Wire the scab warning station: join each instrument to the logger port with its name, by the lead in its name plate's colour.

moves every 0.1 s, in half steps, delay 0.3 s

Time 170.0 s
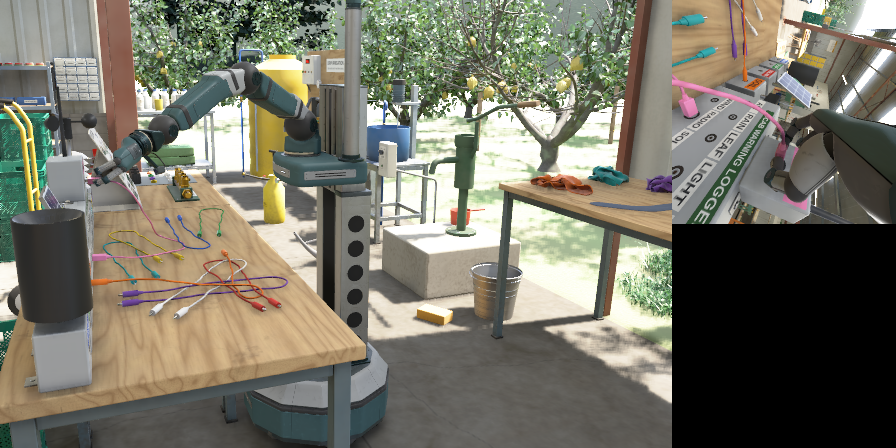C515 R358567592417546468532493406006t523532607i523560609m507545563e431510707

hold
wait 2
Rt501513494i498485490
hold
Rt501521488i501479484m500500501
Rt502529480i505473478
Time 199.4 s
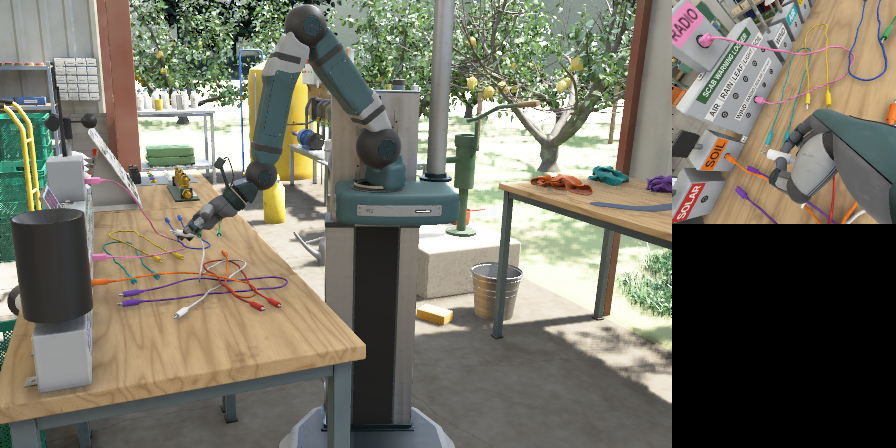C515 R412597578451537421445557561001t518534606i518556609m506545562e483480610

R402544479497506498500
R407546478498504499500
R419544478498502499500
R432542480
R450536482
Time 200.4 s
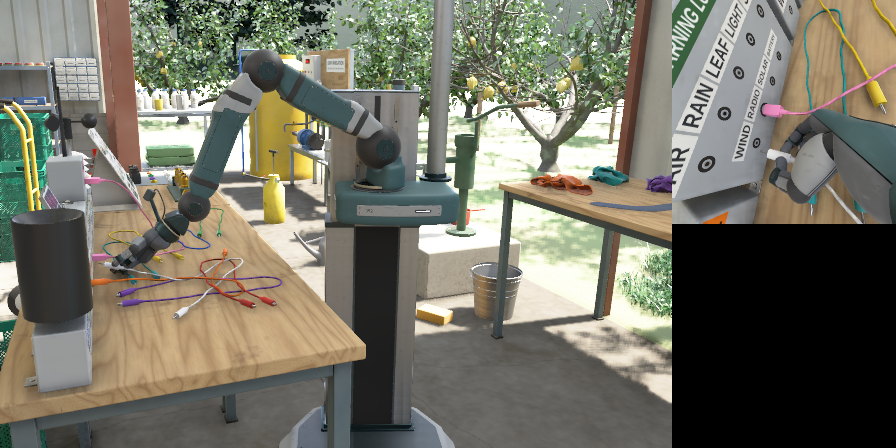C515 R373616572443533425456565562001t518535607i518556609m506545562e459504606

Rt501513492i504484489m500500499
Rm500499501
hold
hold
R500500500501500498500
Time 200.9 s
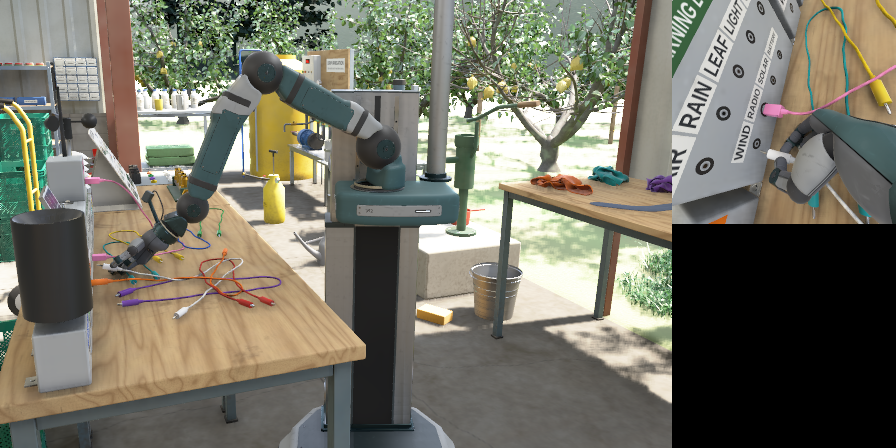C515 R372616572443533425456565562002t518534607i518556609m506546560e459505605

R501496503502502489500m500500501
R498492506504504479500
R500488507505504474500t501515491i504483488m500500501
R498490506505504474500
R499492504505504477500
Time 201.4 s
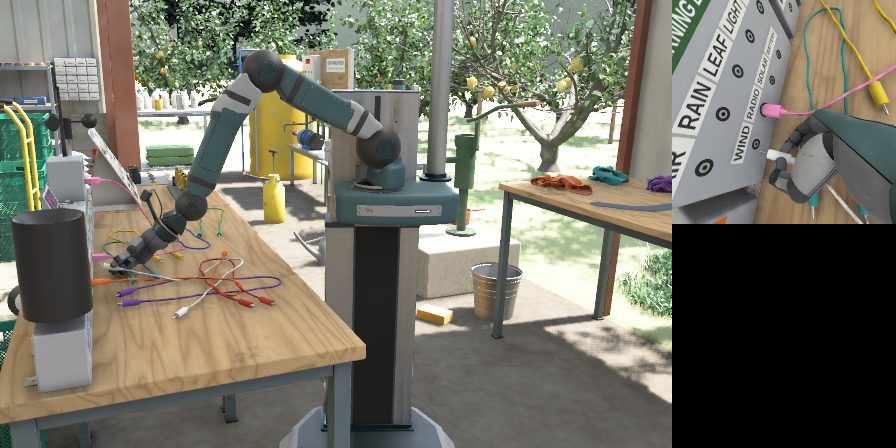C515 R372616572444537426460567563001t518534607i518556609m506545561e459505606

R499494504504504483500t501513492i503484489
R499496504502502489500t501515492i504483489
R499498502
hold
hold
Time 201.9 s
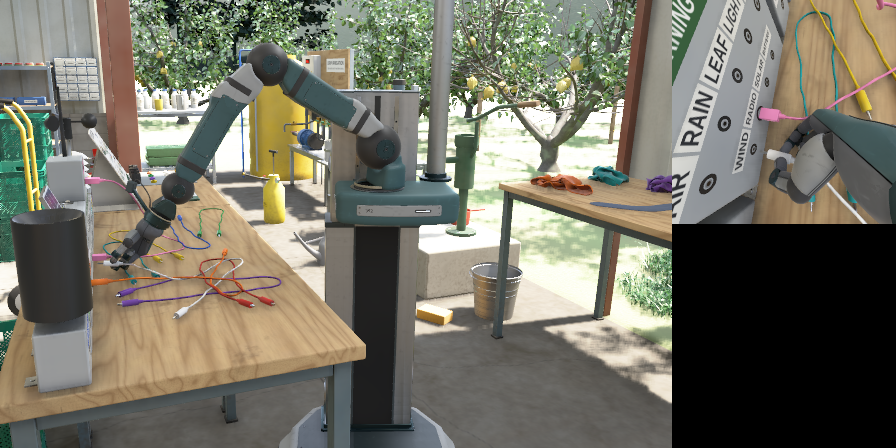C515 R373614574450549429475571566001t518534607i519556609m506545562e461501607

hold
R495502497
R489504495
R487504494
R489502495
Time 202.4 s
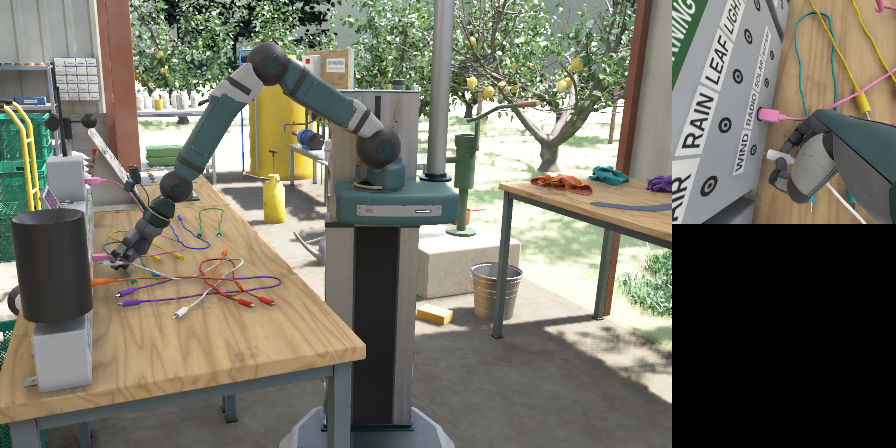C515 R372614574450550429476571567001t518534607i518555609m506545562e461501607

R492500495
R493500496
R494498498
R494498501
hold
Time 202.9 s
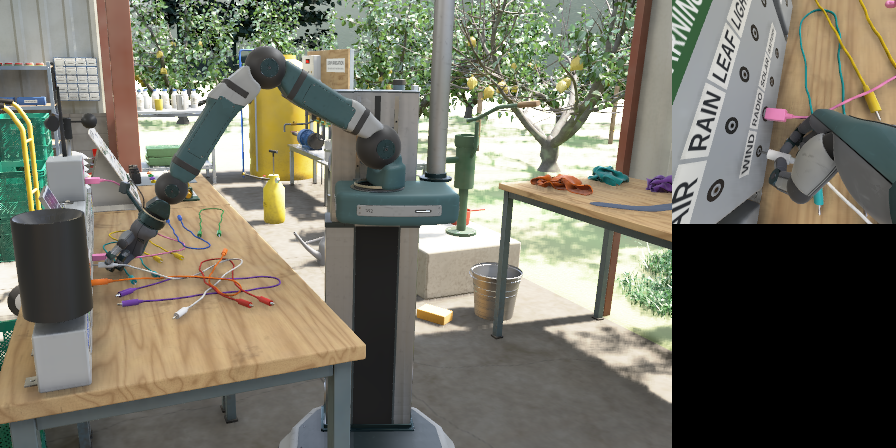C515 R370615573450550429476571567001t518534607i518555609m506545562e460502606

R496498499t502517490i504481487
R496496499t503520488i505479485
R494496501499500502500t503523485i506477482
Rt503525483i506474479
Rt504528480i507472476
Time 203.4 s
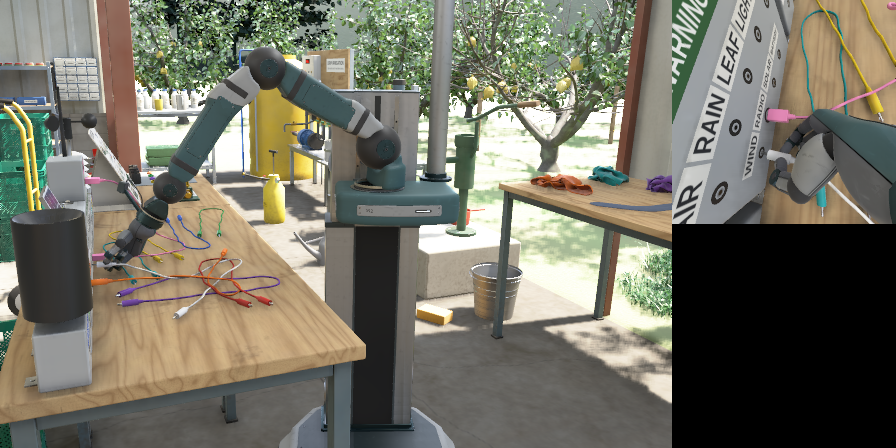C515 R369614573450550429476571567001t518534607i518555609m506545562e460503606

Rt505530477i508471472
hold
Ri508470472
hold
hold
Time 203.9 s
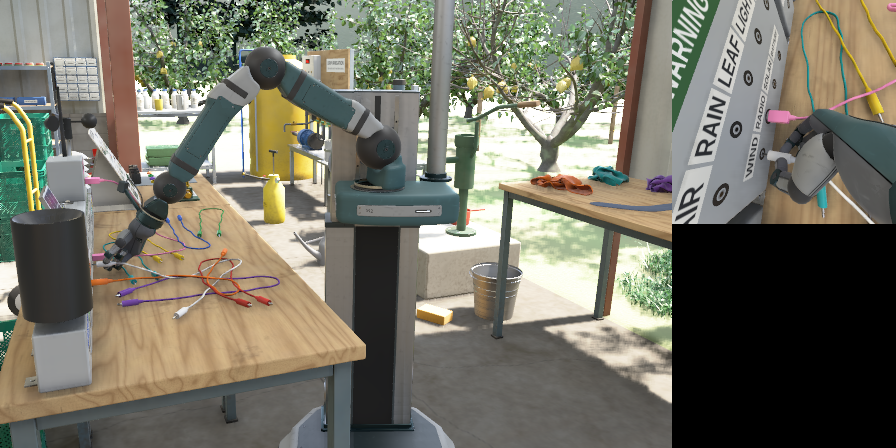C515 R369614573450550429476571567001t517534607i518556610m506545562e460503607

hold
R494496498
R491496496
R487496494
R485496493
R484496495
R484494495
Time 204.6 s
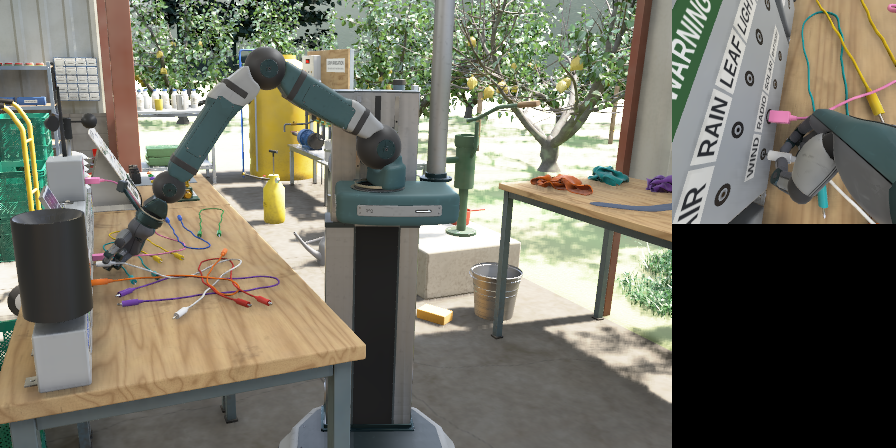C515 R368614573450550429476571567001t517535607i518556610m506545562e460503607

R481496492
R479496491
R479498491
R479498489
hold
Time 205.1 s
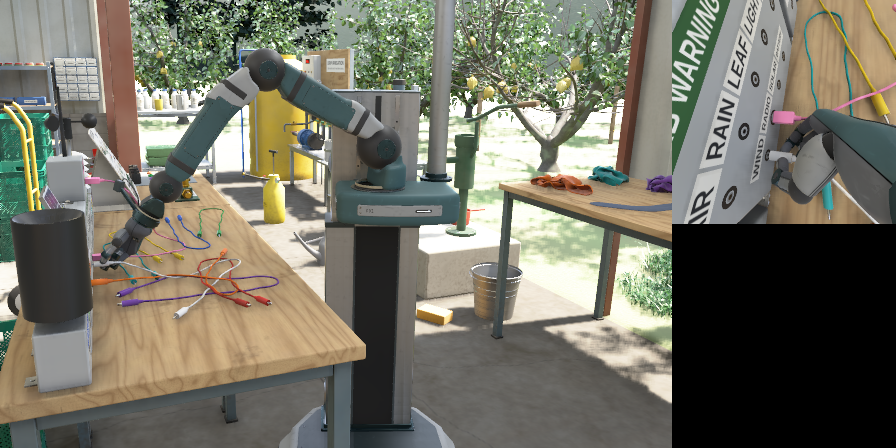C515 R367614572450550429476571567000t515535606i518556610m506545562e459504606

hold
R485498493
hold
R487498494
R493500496t506525482i507472476
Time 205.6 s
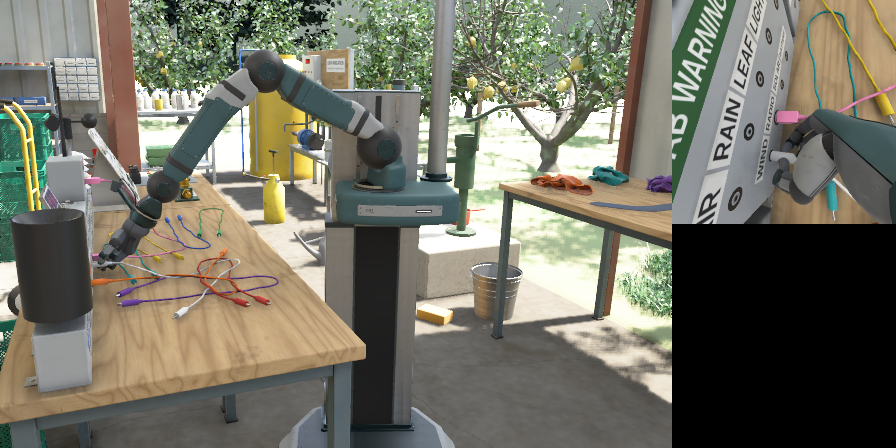C515 R365614572450550429476571567000t515536606i518557610m506545562e459505606

R499500497t506523484i506473479
R501500498500500500500t505518489i505480485m500499502
Rt504506497i502494493m500498507
Rt503497501i500505497m500500508
Rt502496501i499507498m500500509
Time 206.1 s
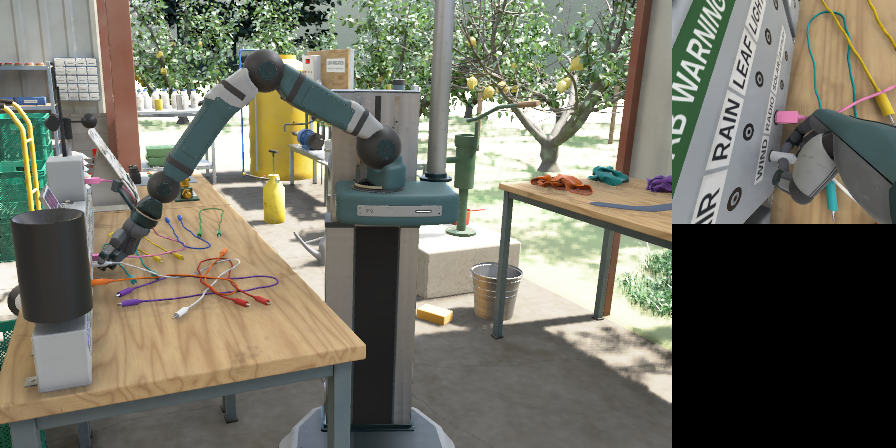C515 R366614572450549429476571567000t515535607i518556610m506545562e459504606

Rt502496500i499507499m500500508
Ri499507500m500499506
Rt500500499m500501505
Rm499501505
R507504500
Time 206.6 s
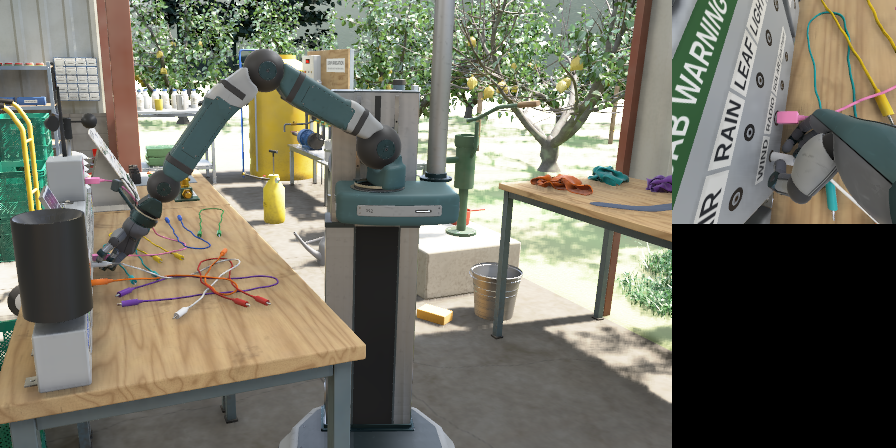C515 R365613572450550429476571567007t518531607i518561607m507543572e459504606

R513506502
R519508503i499502501
R524508504500500500500i499501501
R522506503
R517504504i500499500m500500501
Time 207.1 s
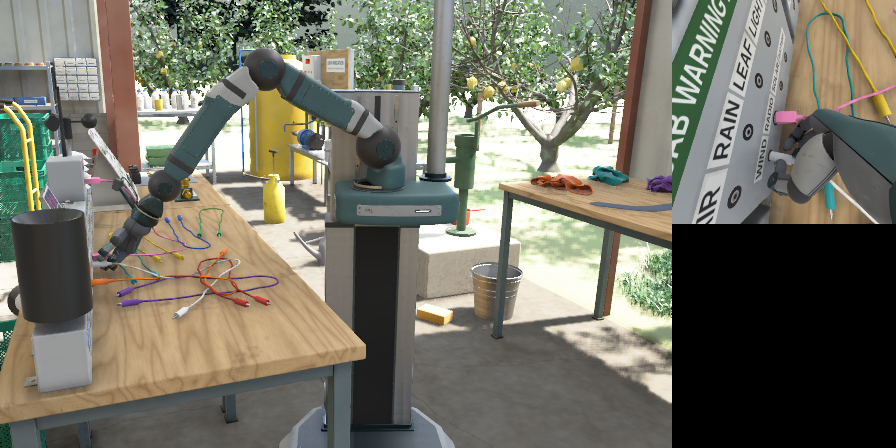C515 R366613572450550429476571566008t518531606i518564607m506544575e460503606

Ri500497500
hold
R502500501m501500499
R501500503t500504500i501494499m500500497
Rm500500497
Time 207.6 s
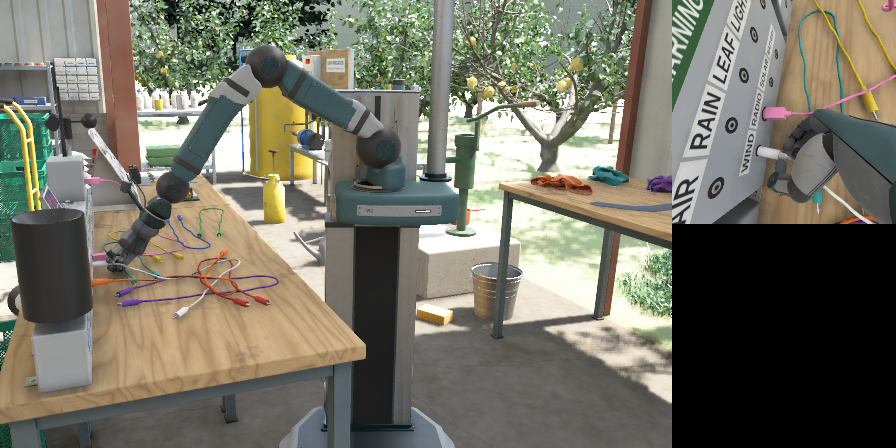C515 R371614573450549429476571566008t517531606i517564608m506544577e461502607

Ri501495500
Rt500502500i500495500
Rt500497500i500495500
Ri500495500
Rt500500499i500499499
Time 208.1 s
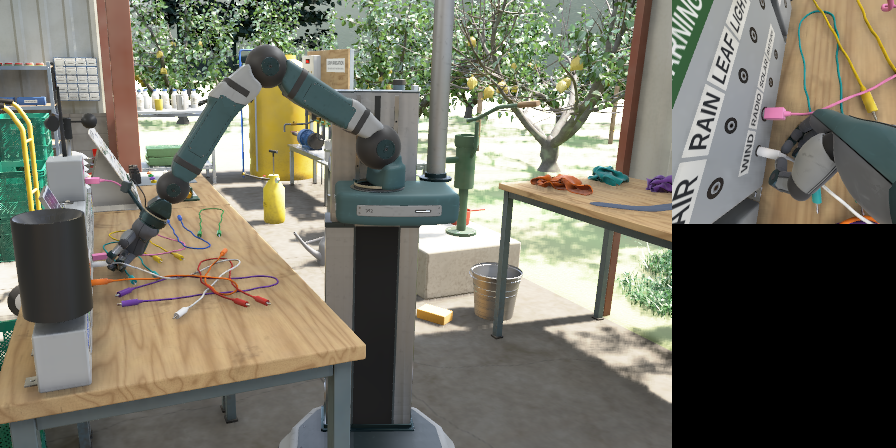C515 R371614573450550429476571566002t517534607i519558608m506544575e461502607

Rt501504499i501497498m500500498
Rt501507497i501495496m500500497
Rm500500497
Ri501494497m500500497
Rm500500497
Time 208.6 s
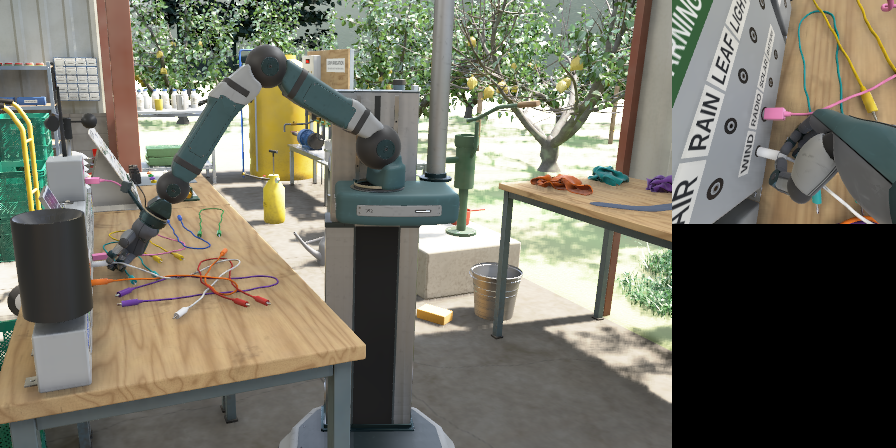C515 R371614573450550429476571566001t518534606i519556608m506544573e461502607

Rm500500497
Rm500500497
hold
Rm500500497
hold
Rt502513493i503487492m500501498
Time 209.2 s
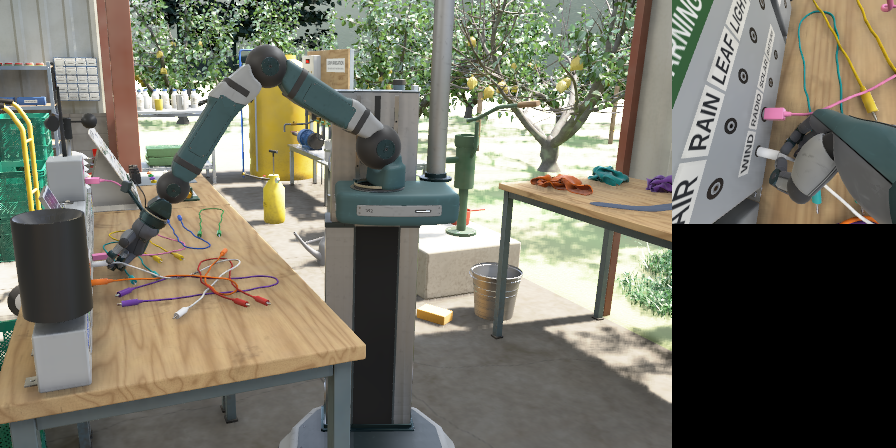C515 R371614573450549429476571566001t518534606i519556608m506544567e461502607

R497498498t503523485i505479484m500500499
R495498497t505530478i507473476m500500499
R491498496m500500499
R489498495t505530477m500501498
R485498493i508472474
R482498491
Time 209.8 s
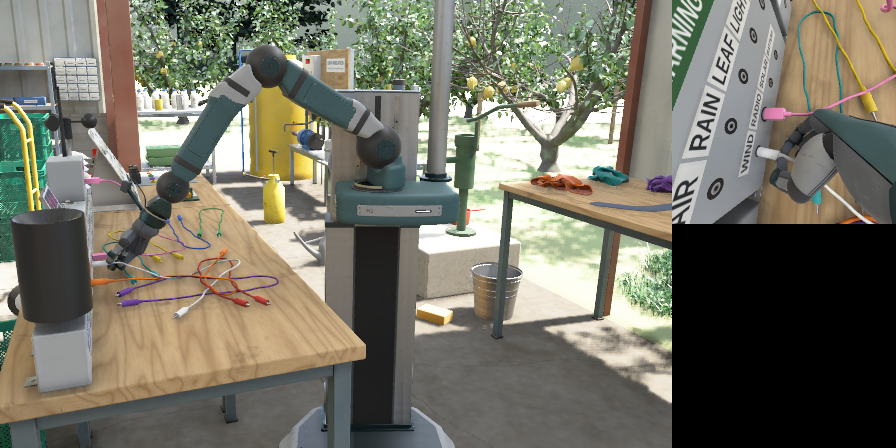C515 R371614573450550429476571566000t518535607i518556609m506544565e461502607

R480498490
R481498492
hold
hold
R491498496t505527481i508471474
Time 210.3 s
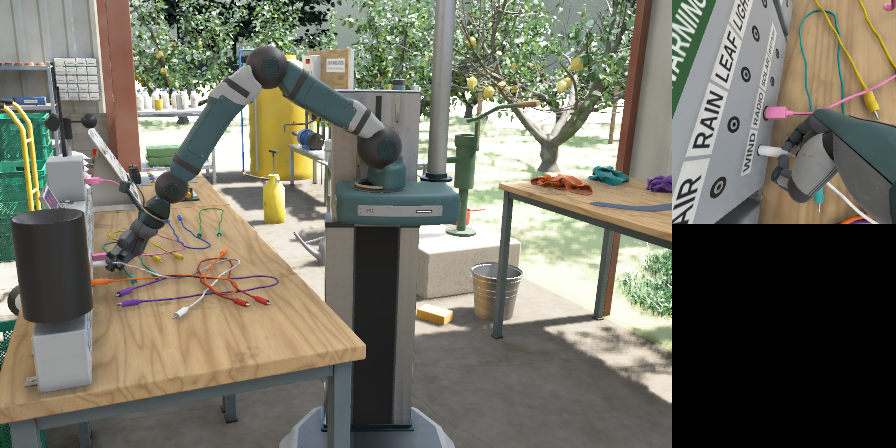C515 R370614572450550429476571566000t517538604i518557610m506545563e460502606

R499500497t504520488i506477482m500499502
R501500498t501505497i502493493m500498507
Rt500493502i500506497m500500508
R500498500t499491503i499509498m500500506
R504496505t499490503i499509499m500500504
R515486517501502498500t500495500i499505500m500500504
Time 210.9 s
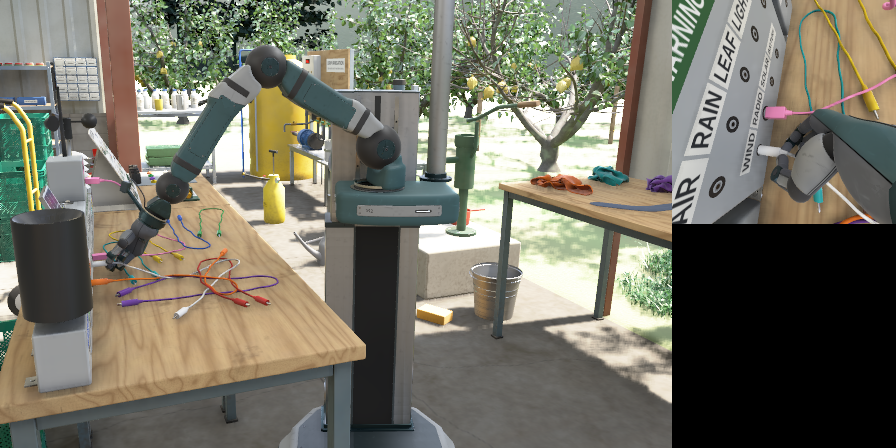C515 R370614572450549429476571566000t518538605i518556610m506544565e461502606

R528474530501504498500t500499499i500501500m500500505
R550458540502502501500t500501499m500500503
R574452541m500500501
R591450536504496501500
R600452527504494501500t500499500
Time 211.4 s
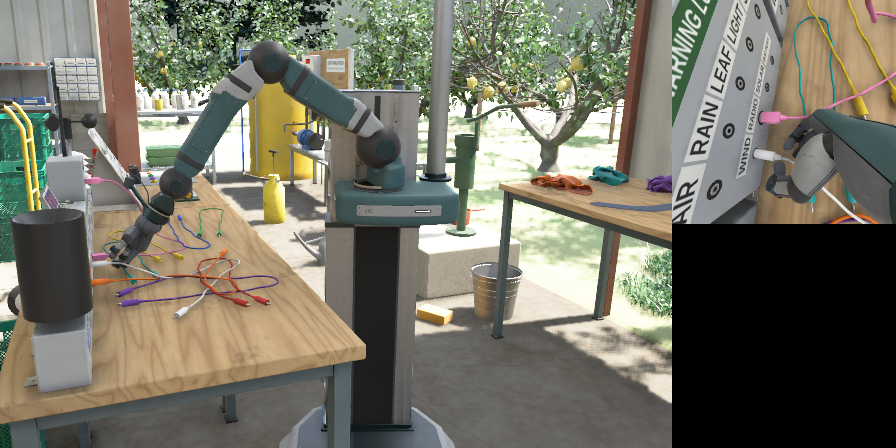C515 R373611576449550430477571567011t518528607i517566607m506544574e463498608

R603456514508486503500
R603462503511478505500
R590470487516472505500
R575476473516466505500
R562482464516464508500
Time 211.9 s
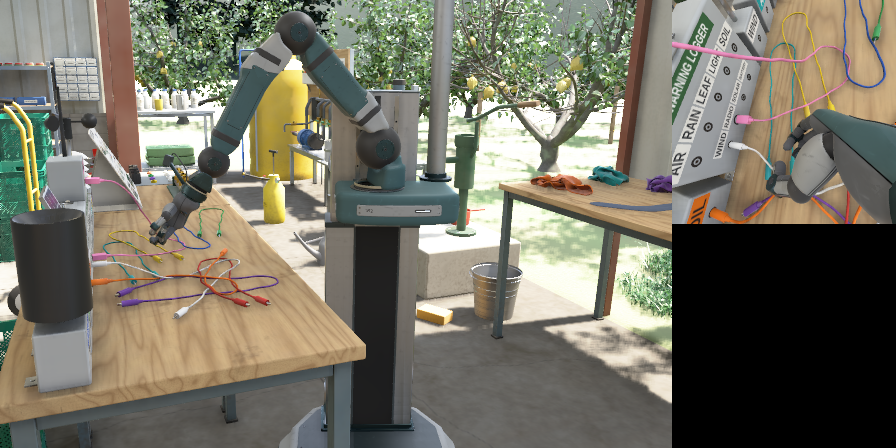C515 R395599584451551429473568568011t517528606i518565607m506544575e479482614

R554484461516464508500
R549488461516464508500
R545490460516464508500
R541492462515464510500
R539490461515464510500
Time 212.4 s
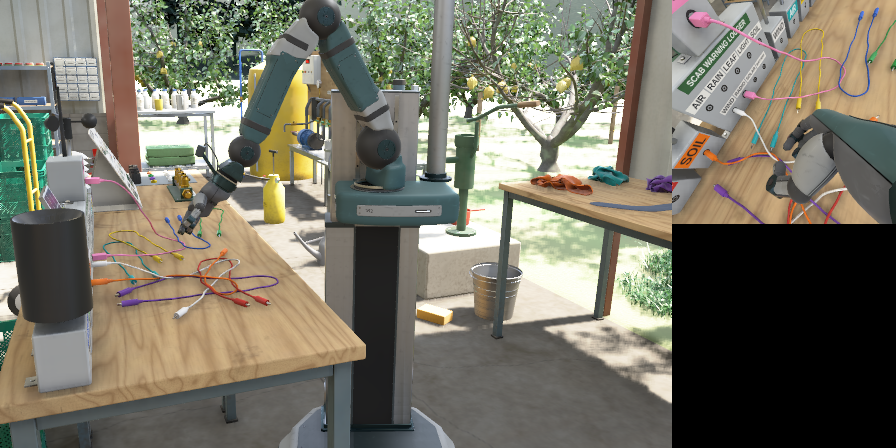C515 R415594578468559426449556566011t517528606i518565607m506544575e492474614

R538492463515464510500
R537492462516464513500
R537494462516464513500
R536494464515464510500
R536494464515466510500
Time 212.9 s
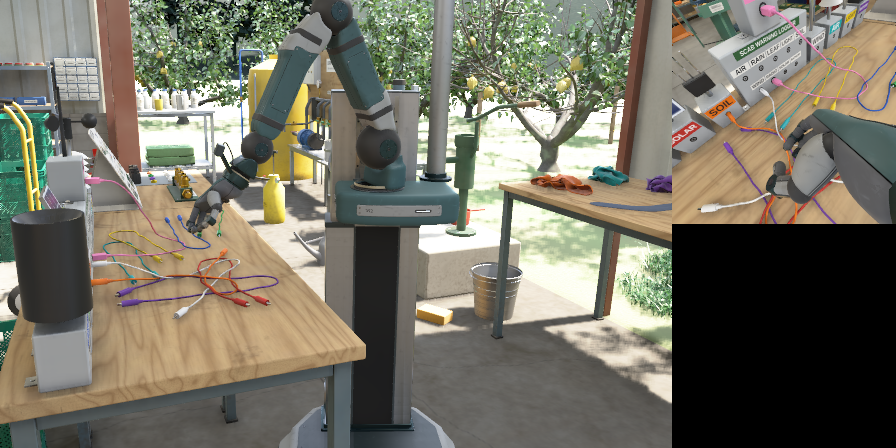C515 R426592570486568428426542553011t517528606i518565607m506544575e498471613

R535494465514466511500
R535496465515464514500
R533496467515464514500
R535496468515466514500
R535494468513466513500
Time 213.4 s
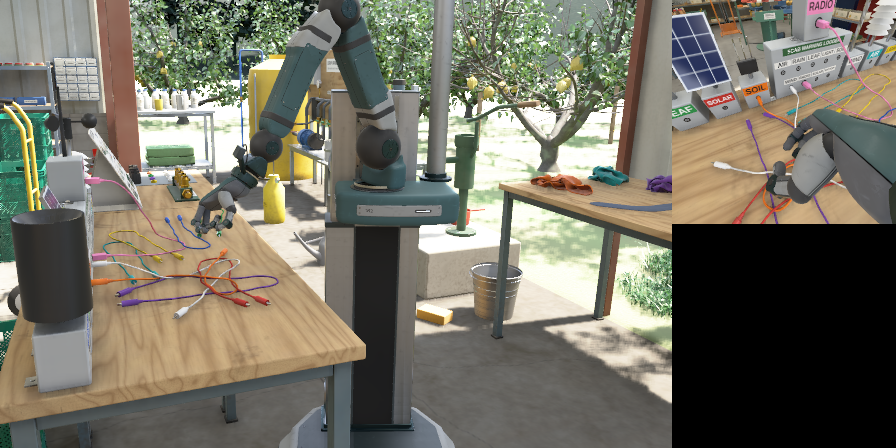C515 R435591561500576436409527532011t517528606i518565607m506544575e503470612

R536494471515466514500
R536496471515466514500
R535496472515466514500
R535496472515466514500
R535498475515466514500
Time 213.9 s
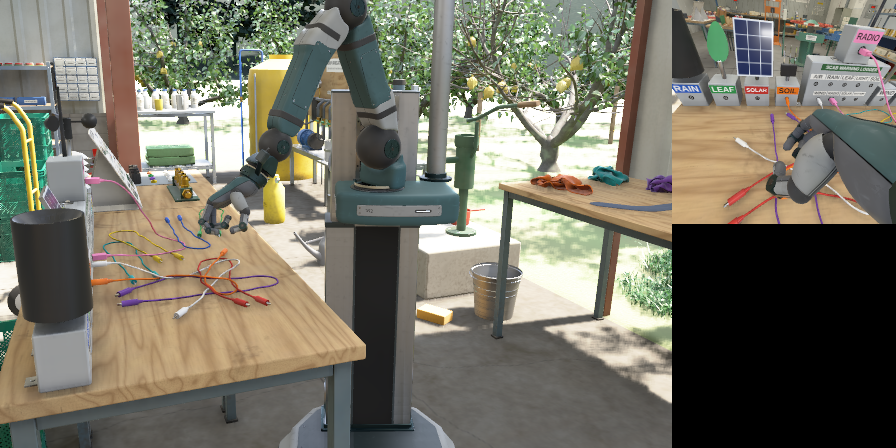C515 R444590555508585448401513505011t517528606i518565607m506544575e506469612

R535498475513466516500
R532500476513466516500
R530500476513466516500
R529502478513466516500
R529504478513466516500
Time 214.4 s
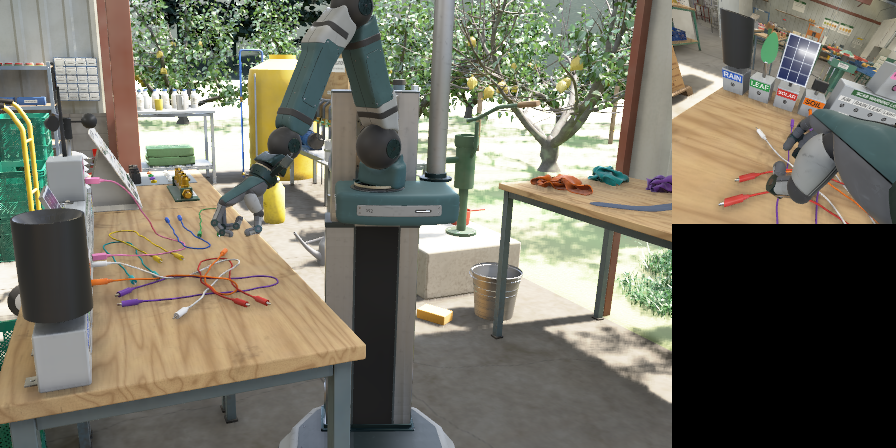C515 R452589549510592462403501476011t517528606i518565607m506544575e510468611

R526506479515466517500
R520510480515468517500
R514516478516468515500
R506528480516470515500
R482550484517478511500
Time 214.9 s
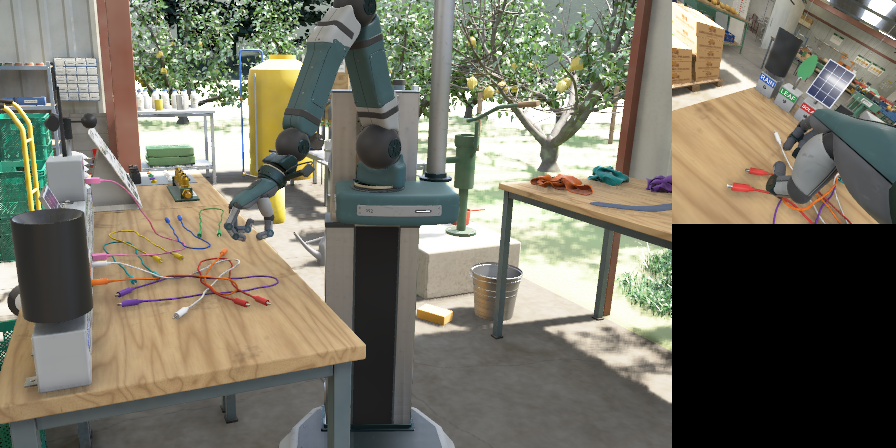C515 R459590544505597477415492448011t517528606i518565607m506544575e511468610

R463566488517486506500
R468550494512494500500
hold
R499500504
hold
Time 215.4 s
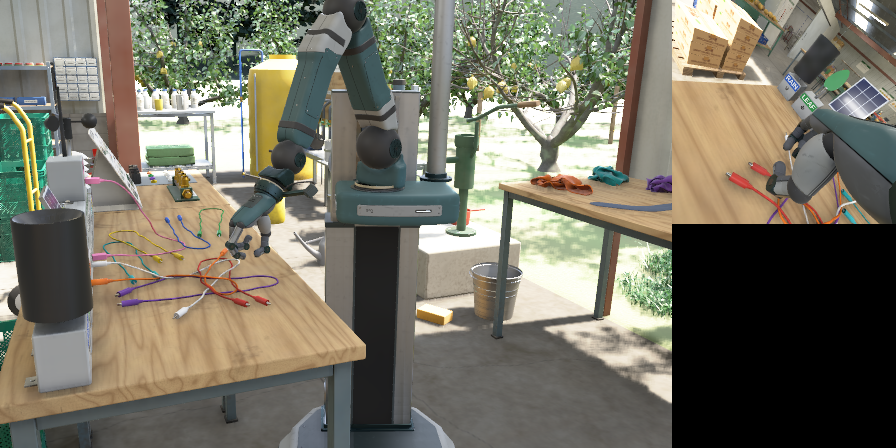C515 R457600541498600492430493429011t517528606i518565607m506544575e504473600

R497500501500500500500
hold
R492514502503500499500
R475540503506502499500
R463556505508502498500
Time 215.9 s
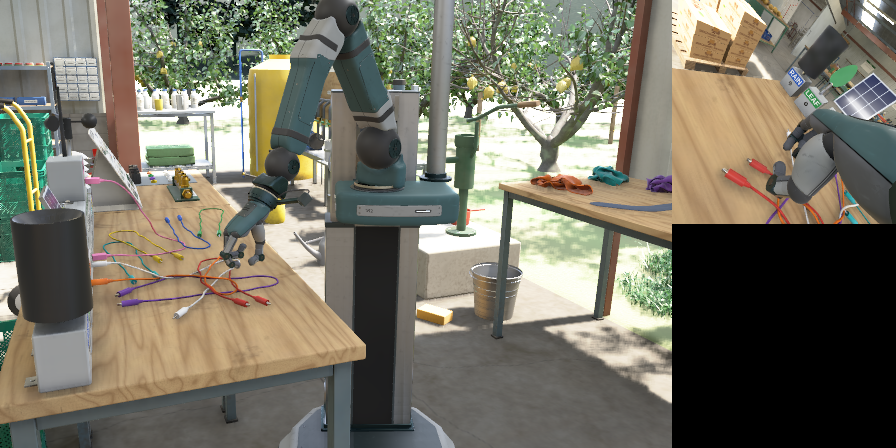C515 R455603541498600494430494428011t517528606i518565607m506544575e501474598

R467552507507502497500
R478534507506502499500
R491516503
hold
hold
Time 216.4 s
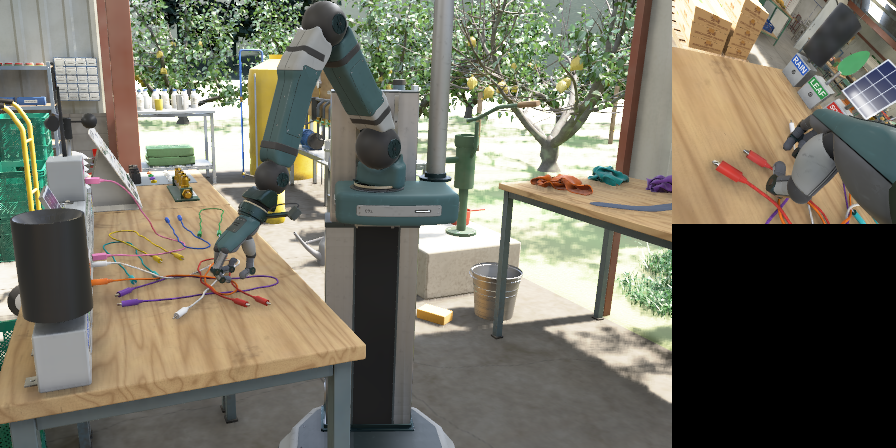C515 R449612542499600499430499429011t517528606i518565607m506544575e494480593

hold
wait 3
R511514490500498500500
R521528483501494498500
R519536481500494500500
R512536489500496500500
